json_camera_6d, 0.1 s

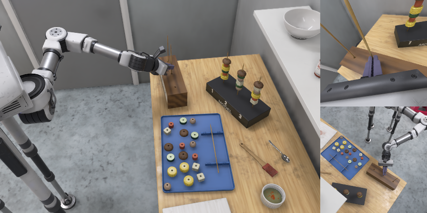R 51 -191 1384, 65 -3 76, 65 54 -54, 3. Base. Camera 1044, -5 -67 -74
{"arm": {"position": [0.051, -0.191, 1.384], "rotation": [0.391, -0.843, -0.371, 0.650, 0.538, -0.537], "gripper": 0.003}, "base": [0.000, 0.000, 0.000]}

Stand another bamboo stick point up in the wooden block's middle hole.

{"arm": {"position": [0.052, -0.182, 1.393], "rotation": [0.391, -0.843, -0.369, 0.651, 0.537, -0.537], "gripper": 0.018}, "base": [0.000, 0.000, 0.000]}
